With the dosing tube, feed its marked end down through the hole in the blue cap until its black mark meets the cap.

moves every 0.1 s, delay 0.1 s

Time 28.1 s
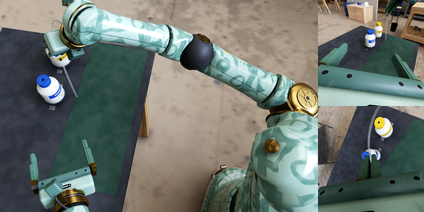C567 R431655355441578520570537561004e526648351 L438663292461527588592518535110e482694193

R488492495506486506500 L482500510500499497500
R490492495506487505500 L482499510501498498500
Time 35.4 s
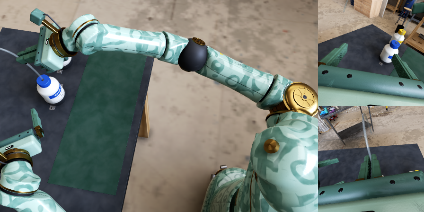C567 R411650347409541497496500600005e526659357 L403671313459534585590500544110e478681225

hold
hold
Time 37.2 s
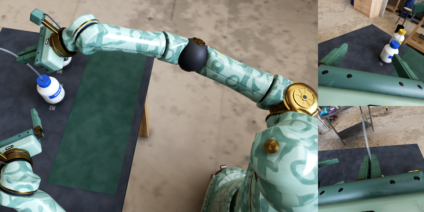C567 R411651347409541497496500600005e526660358 L403671313459534585590500544110e478680225

R502514500500500502500
R502516500500500502500
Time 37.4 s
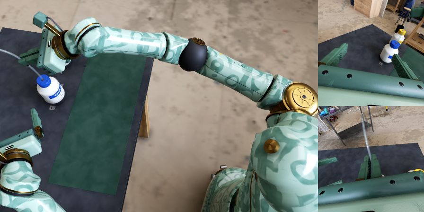C567 R411654347408539497496499600005e527663360 L403671313459534585590500544110e478681225

R503519500500500502500
R503520499500500502500
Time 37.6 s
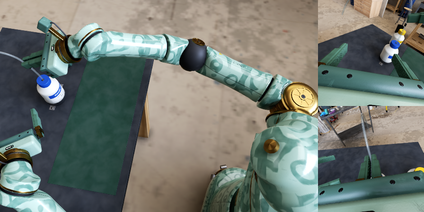C567 R412659347408538497496499600005e527667362 L403671313459534585590500544110e478681225

R503521500500500503500
R503521500500500503500
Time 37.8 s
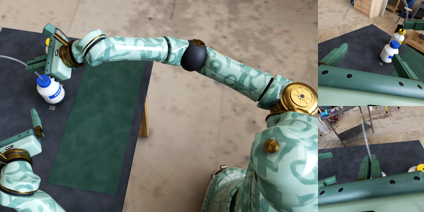C567 R412663347407536497497500600005e529671364 L403671313459534585590500544110e478680225

R503519500
R502516499500500502500
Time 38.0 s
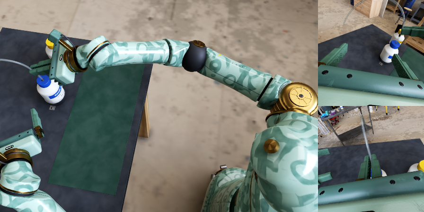C567 R413668347406535497497500600005e530675366 L403671313459534585590500544110e478681225

R502513500
R502511500500500501500
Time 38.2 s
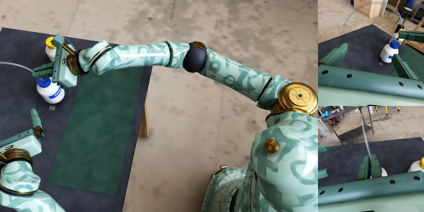C567 R413671347406533497497499600005e530677367 L403671313459534585590500544110e478681225

R502509500500500501500
R502506500
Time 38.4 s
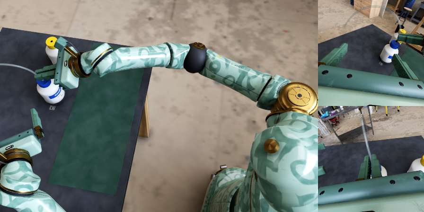C567 R413674347406533497497499600005e531679367 L403671313459534585590500544110e478681225

hold
hold
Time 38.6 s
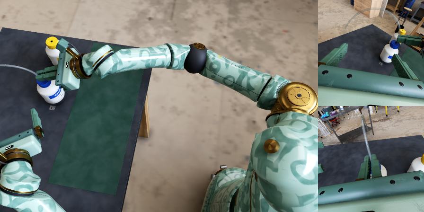C567 R413674347405533497497499600005e531679367 L403671313459534585590500544110e478680225

hold
hold
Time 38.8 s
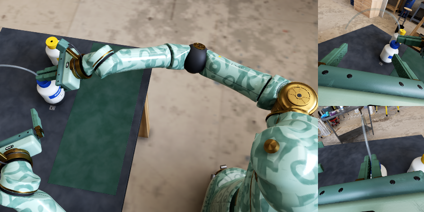C567 R413674347406533497497499600005e531679367 L403671313459534585590500544110e478681225

hold
R501499499500500500540
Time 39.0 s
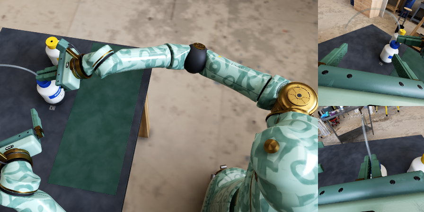C567 R413674347406533497497499600005e531679367 L403671313459534585590500544110e478681225

hold
hold
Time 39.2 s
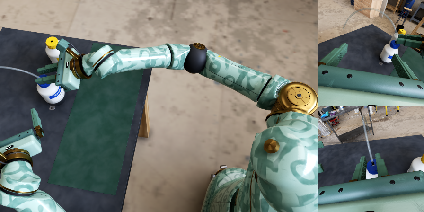C567 R413674347406533497497499600044e531679367 L403671313459534585590500544110e478681225

hold
R502498500 L501499498
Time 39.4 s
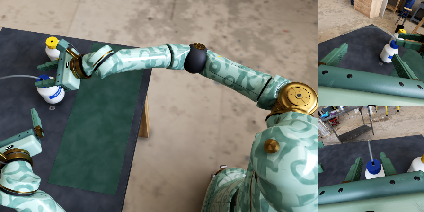C567 R413674347406533497497499600045e531679367 L403671313459534585590500544110e478681225

R510495500 L504497494
R520491500 L506495489
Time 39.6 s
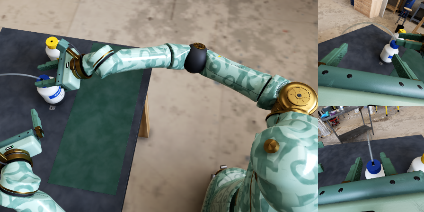C567 R415674347406533497497500600045e532680369 L403670312459534585590500544110e478681223

R528487501 L508494486
R531484501 L509494484
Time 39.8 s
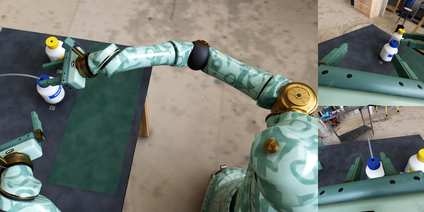C567 R421671347405532497497499600045e536680373 L405669309459534585590500544110e477682220

R530483501 L508495484
R527484500500500500500 L507495486
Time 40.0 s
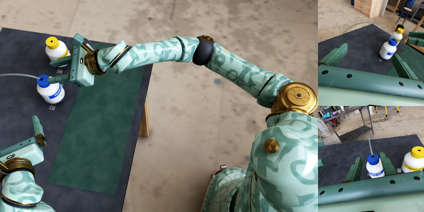C567 R428668348405532497497499600045e539680377 L407668305458534584590500544110e477683216

R522486500 L506496489
R516489500 L505496492e500503495
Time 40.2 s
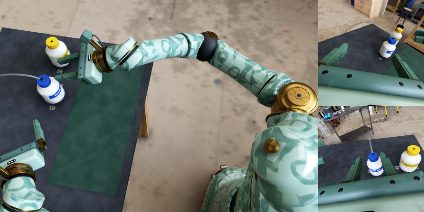C567 R433665348405532497497499600045e542679380 L408667303459534584590500544110e477684213

R509494500 L503497495
hold
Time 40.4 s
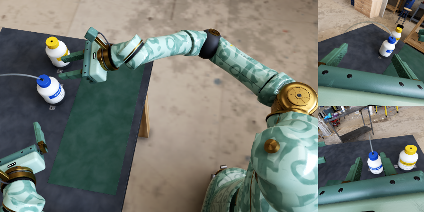C567 R435663348405532497497500600045e543678381 L409667301459534585590500544110e477685213

hold
hold
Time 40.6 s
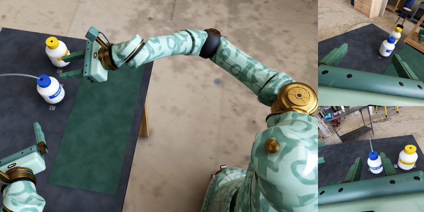C567 R435663348405532497497499600045e543678381 L408667301459534585590500544110e477685213

hold
hold
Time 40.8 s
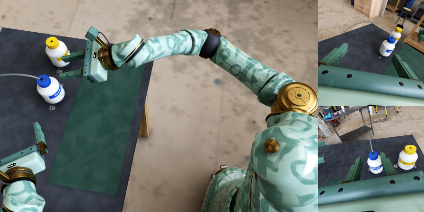C567 R435663348405532497497499600045e543678381 L408667301459534585590500544110e477685213

hold
hold
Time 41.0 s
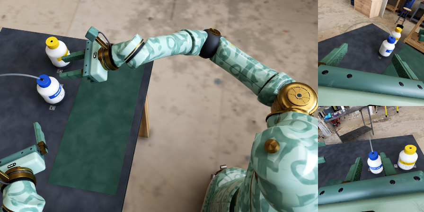C567 R435663348405533497497499600045e543678381 L408667301459534585590500544110e477685213

hold
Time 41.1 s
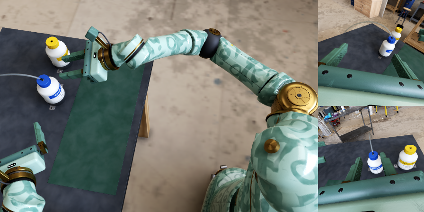C567 R435663348405533497497499600045e543678381 L408667301459534585590500544110e477685213

hold
hold
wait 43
done
